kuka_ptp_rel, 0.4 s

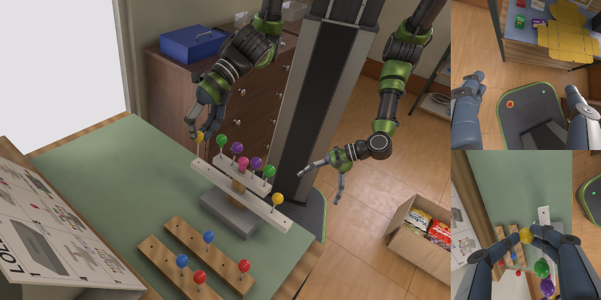R joints -2 -8 124 -30 -66 -150, 503 -279 998, 25 -17 -95, -84 46 -30, 14, tips 0 -17 144, 12 15 146, -12 15 146. L joints 0 -30 85 65 -67 23, 255 83 705, 44 -33 -83, -38 -91 16, 126, tips 0 75 145, 12 -74 147, -12 -74 147. Torso joints 710. Base. Camera 1063 -89 1455, -74 -16 -65, -29 95 10

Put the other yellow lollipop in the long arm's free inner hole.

R: PTP_REL {A1 -1.19, A2 -3.52, A3 -1.11, A4 1.39, A5 6.79, A6 1.36}
R: GRIP(0.0)
